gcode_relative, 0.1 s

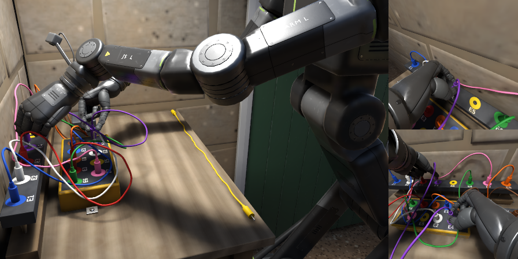R 566 -126 97, 4 64 -77, 100 -5 2, 2, tips 15 36 124, 16 60 125, 7 44 65, -10 42 58, -21 41 53. L 695 -21 145, 50 -33 -80, -54 -84 0, 2, tips 15 -35 124, 16 -58 126, 7 -45 63, -10 -43 56, -22 -41 51. Base. Camera 465 724 460, -18 -90 -41, -98 19 2

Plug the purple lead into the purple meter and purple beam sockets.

T1 G91 G1 X-0.3 Y0.2 Z-1.9 A0.0 B0.0 C0.0 S0.0
T2 G91 G1 X-0.4 Y0.1 Z-1.9 A0.0 B0.0 C0.0 S0.2
